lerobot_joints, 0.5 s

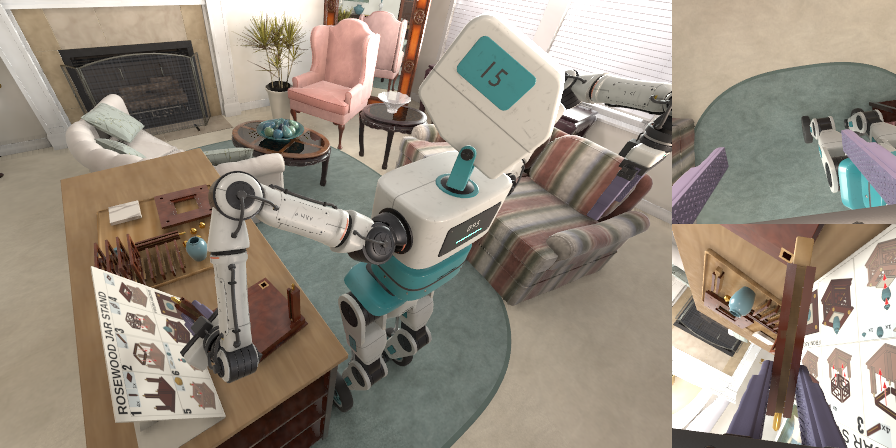R joints 38 131 -91 116 78 -98 -43, -126 -628 1025, -89 -16 -43, 32 -89 -33, 25. L joints 8 137 23 104 -35 102 -153, 298 324 1267, 0 0 -100, 0 -100 0, 128. Torso joints 389. Base. Camera 398 -613 1716, -59 46 -67, 57 82 6
{"right_j1.pos": 37.6, "right_j2.pos": 131.2, "right_j3.pos": -91.0, "right_j4.pos": 115.6, "right_j5.pos": 77.5, "right_j6.pos": -98.0, "right_j7.pos": -43.0, "right_grip.pos": 20, "left_j1.pos": 8.2, "left_j2.pos": 137.0, "left_j3.pos": 23.4, "left_j4.pos": 104.1, "left_j5.pos": -35.1, "left_j6.pos": 102.1, "left_j7.pos": -152.7, "left_grip.pos": 100, "t1.pos": 389.4, "forward.pos": 0.0, "left.pos": 0.0, "turn_left.pos": 0.0}

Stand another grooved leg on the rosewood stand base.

{"right_j1.pos": 33.8, "right_j2.pos": 114.8, "right_j3.pos": -112.3, "right_j4.pos": 115.9, "right_j5.pos": 71.9, "right_j6.pos": -100.4, "right_j7.pos": -3.2, "right_grip.pos": 0, "left_j1.pos": 8.2, "left_j2.pos": 137.0, "left_j3.pos": 23.4, "left_j4.pos": 104.1, "left_j5.pos": -35.2, "left_j6.pos": 102.1, "left_j7.pos": -152.7, "left_grip.pos": 100, "t1.pos": 389.3, "forward.pos": -0.1, "left.pos": 0.0, "turn_left.pos": 0.0}
